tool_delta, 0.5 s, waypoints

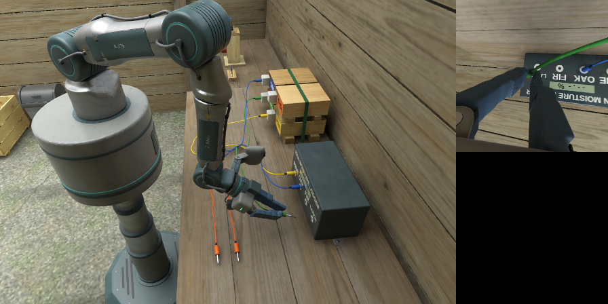R 127 706 561, 82 55 -12, 23 -13 96, 11. Camera 810, -3 65 76, 100 4 0

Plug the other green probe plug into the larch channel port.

R475511511462507475489
